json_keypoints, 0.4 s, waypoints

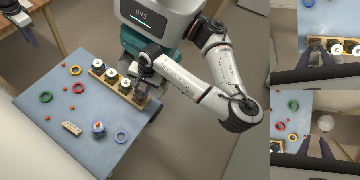R 420 -384 179, 0 0 -100, -1 -100 0, 36. L 275 129 116, 0 0 -100, 22 -98 0, 36. Base. Camera 608 272 800, -42 -22 -88, -60 79 9
{"right": {"points": [419.5, -384.2, 298.7, 419.9, -355.9, 178.8, 419.1, -412.2, 178.7]}, "left": {"points": [274.8, 129.6, 235.6, 280.9, 101.8, 115.6, 268.7, 156.9, 115.5]}, "base": [0.0, 0.0, 0.000]}

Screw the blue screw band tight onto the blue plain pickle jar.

{"left": {"points": [290.6, 133.4, 257.8, 305.3, 87.2, 137.9, 275.9, 179.1, 137.7]}}
